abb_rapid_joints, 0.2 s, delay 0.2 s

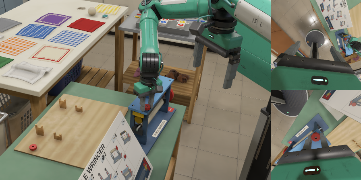R joints 41 68 -72 129 -122 79 -33, 375 -309 222, 0 0 -100, 100 8 0, 29. L joints 109 29 -82 118 113 -97 92, 421 56 593, 0 0 -100, 0 -100 0, 110. Torso joints 833. Base. Camera 952 572 999, -42 -72 -55, -87 48 4
T_ROB_R: MoveAbsJ [40.7,68.4,-72.2,129.3,-121.8,79.3,-33.4], vmax, fine, tool0;
T_ROB_R: g_MoveTo 29.0;
T_ROB_L: MoveAbsJ [108.7,28.9,-82.2,118.3,112.6,-96.6,91.9], vmax, fine, tool0;
T_ROB_L: g_MoveTo 110.0;
Set_torso [833.5];
Set_base [0.0,0.0,0.0];

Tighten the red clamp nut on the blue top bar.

T_ROB_R: MoveAbsJ [35.3,67.3,-66.1,129.2,-122.5,81.3,18.4], vmax, fine, tool0;
T_ROB_R: g_MoveTo 0.0;
T_ROB_L: MoveAbsJ [108.6,28.9,-82.2,118.4,112.5,-96.6,91.9], vmax, fine, tool0;
Set_base [0.0,0.1,0.0];
